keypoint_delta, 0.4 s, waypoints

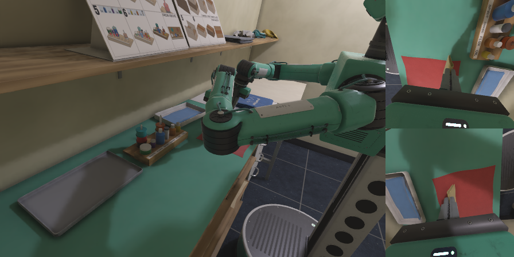R 256 402 1028, -11 99 7, 81 13 -57, 2. L 128 400 850, -11 99 8, -81 -14 56, 2. Base. Camera 546, 5 48 88, 99 -10 0

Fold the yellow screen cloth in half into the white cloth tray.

R495502537470487523461493528 L492502539470487523461492528 B500500500
